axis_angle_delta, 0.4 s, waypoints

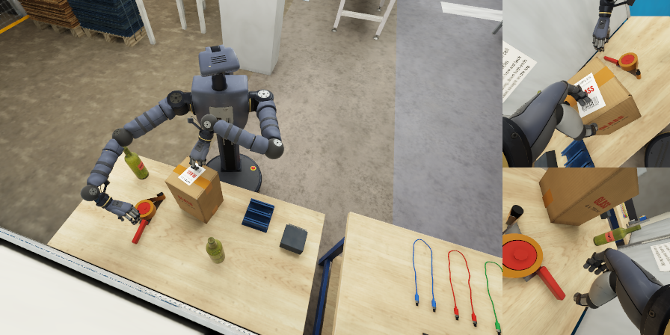R 604 -461 179, 34 1 -94, -3 100 0, 56, tips 15 11 125, 21 82 126, 4 82 126, -12 83 121, -28 84 109. L 388 -103 349, -3 1 -100, -83 56 3, 46, tips 15 -16 124, 23 -77 126, 6 -77 125, -10 -40 66, -21 -39 60. Base. Camera 1064 114 1320, -55 3 -84, 4 100 1

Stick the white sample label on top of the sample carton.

right position: 0.0 0.0 0.0; rotation: 0.23 -0.93 -0.29 0.1; gripper: 5.5; thumb: 0.1 0.0 0.0; index: 0.0 0.0 0.0; middle: 0.0 0.0 0.0; ring: 0.0 0.0 0.0; little: 0.0 0.0 0.0
left position: -0.9 0.6 -0.8; rotation: 0.58 0.75 0.31 4.6; gripper: 4.6; thumb: 0.0 0.0 0.1; index: 0.0 0.1 0.1; middle: 0.0 0.0 0.0; ring: 0.0 0.0 0.0; little: -0.1 0.0 0.0
base: 0.0 0.0 0.0
